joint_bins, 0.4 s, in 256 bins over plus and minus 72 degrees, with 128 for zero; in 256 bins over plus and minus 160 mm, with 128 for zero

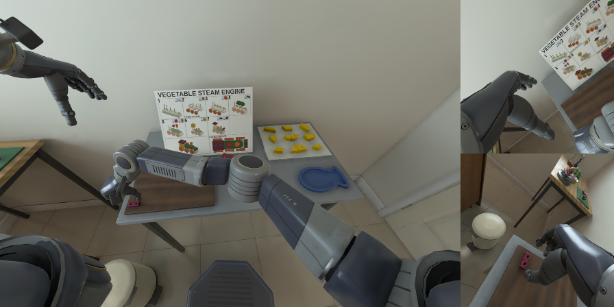R joints -41 77 -72 38 82 -56 -25, 337 375 63, 0 -1 -100, -12 99 -1, 36, tips 15 11 124, 15 82 126, 6 44 74, -10 41 66, -21 39 60. L joints 73 95 -43 91 84 -102 17, 451 387 358, 0 0 -100, -100 0 0, 96, tips 15 12 123, 21 -106 124, 4 -106 125, -13 -107 122, -28 -104 102. Torso joints 579. Base. Camera 111 6 578, 66 2 -75, 3 -100 0

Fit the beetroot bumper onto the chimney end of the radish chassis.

128 127 128 127 128 129 127 81 128 131 128 127 125 128 128 128 128 128 128 128 128 128 128 128 128 128 128 128 128 128 255 128 128 128 128 128 128 128 128 128 128 128 128 128 128 128 128 128 128 128
